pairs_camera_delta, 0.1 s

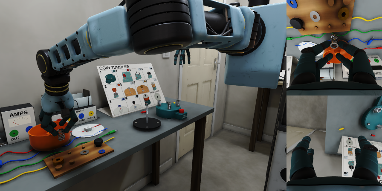R 255 -215 1092, 1 97 23, -61 19 -77, 112, tips 19 -66 131, 19 66 131, -19 66 131, -19 -66 131. L -269 101 539, -20 85 49, -80 15 -59, 15, tips 18 15 131, 19 -16 131, -19 -11 129, -19 12 129. Base. Camera 321, -1 -97 -23

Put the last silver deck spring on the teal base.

R: position x=+0 y=+0 z=+0 | L: position x=+35 y=-47 z=+29 rotation rx=+0.1 ry=+3.4 rz=+0.7 grip=-15 thumb thumb_x=+0 thumb_y=-5 thumb_z=-1 index index_x=+0 index_y=+9 index_z=-3 middle middle_x=+0 middle_y=+2 middle_z=-1 ring ring_x=+0 ring_y=-2 ring_z=-1 | base forward=+0 left=+0 turn_left=+0.0
